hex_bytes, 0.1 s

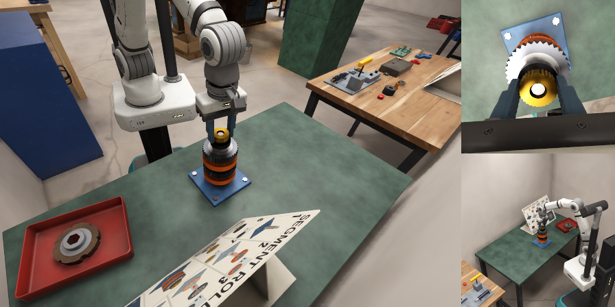R -7 372 432, 0 100 0, -88 0 -47, 45. Camera 569, 4 71 70, 100 -5 0

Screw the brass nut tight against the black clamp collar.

8008008007FF801956AE3
